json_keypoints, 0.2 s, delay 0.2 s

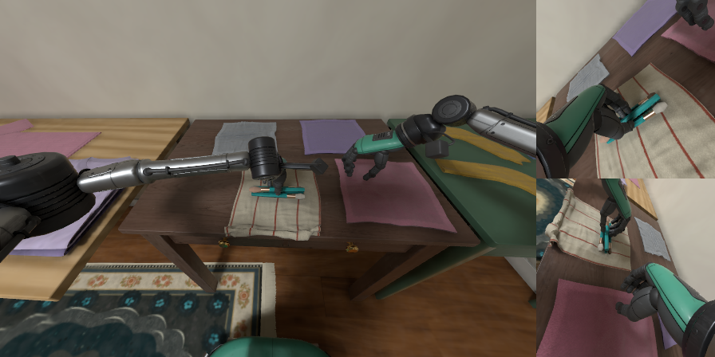R 554 -242 841, 1 0 -100, 44 90 1, 27, tips 15 26 124, 21 67 125, 4 68 125, -12 68 122, -28 70 109. L 534 -20 801, 1 -1 -100, -100 10 -1, 13, tips 15 -32 125, 21 -61 126, 3 -59 126, -13 -57 122, -27 -56 109. Base. Head 3 32. Camera 182 -19 1196, 70 6 -71, 5 -100 -3
{"right": {"points": [553.4, -242.7, 961.3, 543.9, -263.2, 841.2, 564.5, -221.4, 841.4], "thumb": [15.1, 26.0, 124.2], "index": [20.9, 67.5, 125.5], "middle": [4.2, 67.7, 125.4], "ring": [-12.3, 67.5, 121.6], "little": [-28.0, 69.8, 109.3]}, "left": {"points": [532.1, -18.4, 921.3, 517.3, -18.1, 801.0, 550.2, -21.3, 801.5], "thumb": [15.0, -32.1, 124.7], "index": [20.7, -60.9, 125.8], "middle": [3.4, -59.4, 125.7], "ring": [-13.1, -56.6, 122.4], "little": [-27.3, -55.7, 108.8]}, "base": [0.0, 0.0, 0.000], "head": [0.052, 0.557]}

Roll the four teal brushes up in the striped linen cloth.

{"right": {"points": [553.5, -242.6, 961.3, 543.9, -263.3, 841.1, 564.6, -221.2, 841.4], "thumb": [14.6, 25.4, 124.3], "index": [21.0, 67.4, 124.9], "middle": [4.2, 67.9, 125.6], "ring": [-12.3, 67.7, 121.7]}, "left": {"points": [532.0, -18.1, 921.5, 513.1, -17.6, 801.2, 554.3, -21.6, 801.9], "thumb": [15.0, -28.1, 124.7], "index": [20.7, -65.4, 125.7], "middle": [3.4, -66.1, 125.7], "ring": [-13.1, -66.1, 121.8], "little": [-27.3, -65.4, 108.8]}, "base": [-0.1, 0.2, 0.000]}
